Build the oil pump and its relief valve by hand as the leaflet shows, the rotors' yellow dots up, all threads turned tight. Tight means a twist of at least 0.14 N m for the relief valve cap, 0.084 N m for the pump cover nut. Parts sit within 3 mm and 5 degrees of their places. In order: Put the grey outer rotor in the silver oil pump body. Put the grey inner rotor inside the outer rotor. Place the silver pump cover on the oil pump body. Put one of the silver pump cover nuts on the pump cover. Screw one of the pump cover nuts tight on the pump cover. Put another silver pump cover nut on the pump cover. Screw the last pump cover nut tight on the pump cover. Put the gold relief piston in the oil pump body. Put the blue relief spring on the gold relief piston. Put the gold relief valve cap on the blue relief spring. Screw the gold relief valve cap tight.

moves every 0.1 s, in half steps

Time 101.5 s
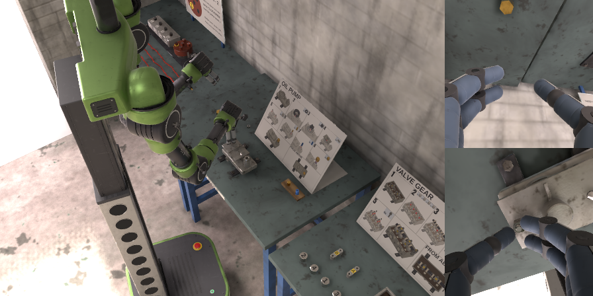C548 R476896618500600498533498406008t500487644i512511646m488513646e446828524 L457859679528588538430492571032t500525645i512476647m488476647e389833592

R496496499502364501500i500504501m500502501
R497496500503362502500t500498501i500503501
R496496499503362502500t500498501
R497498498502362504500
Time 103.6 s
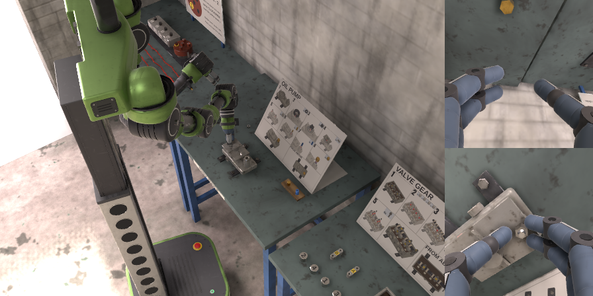C548 R476898618501600502499498600014t500484646i512514647m488515647e452807558 L457859679528588538430492571032t500525645i512476647m488476647e389833592

Rt500505500i500495500m500494500
R500500497501502498500
R500500497501504498500t500505500i500495500m500494500
R500500497503510500500t500505500i500495500m500494500
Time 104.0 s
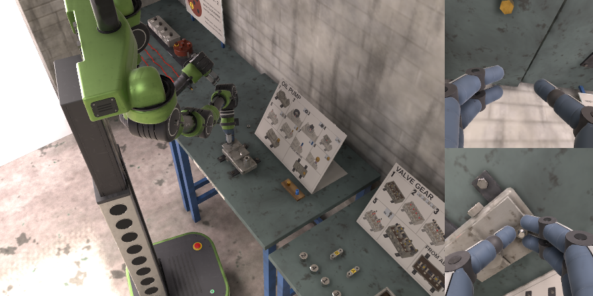C548 R477898618501600503500497600005t500488646i512510647m488510647e452808558 L457859679528588538430492571032t500525645i512476647m488476647e389833592

R498500496503544502500t500500499i500497500m500494500
R498500496503582502500t500503498i500498499m500497498
R497500498502614504500t500507497i500496498m500495497
R497500498499628504500t500510496i500495497m500494496
